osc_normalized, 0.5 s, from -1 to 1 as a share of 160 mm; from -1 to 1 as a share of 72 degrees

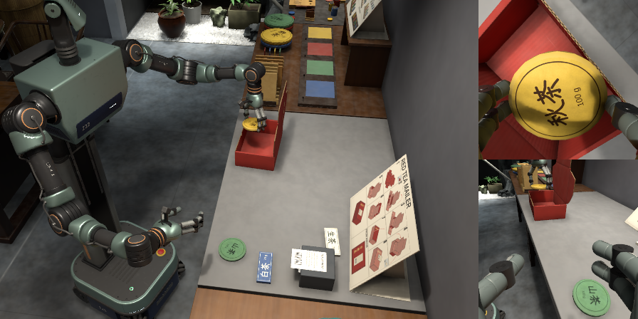R 564 -130 1029, 4 95 -31, 99 0 12, 69, tips 0 -44 146, 12 42 147, -12 42 146. L 479 499 945, 4 -9 -99, -88 48 -8, 93, tips 0 56 146, 12 -54 147, -12 -54 147. Base. Camera 1135 -831 2054, -36 65 -67, 88 47 -1

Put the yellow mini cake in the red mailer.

[0.002, 0.002, -0.001, 0.000, 0.000, 0.000, -0.10, 0.000, 0.000, 0.000, 0.000, 0.000, 0.000, 0.000, 0.000, 0.000, 0.079, 0.260, -0.168, 0.055, 0.036, 0.121, -0.24, 0.000, 0.000, 0.000, 0.000, 0.000, 0.000, 0.000, 0.000, 0.000, 0.000, 0.000, 0.000]
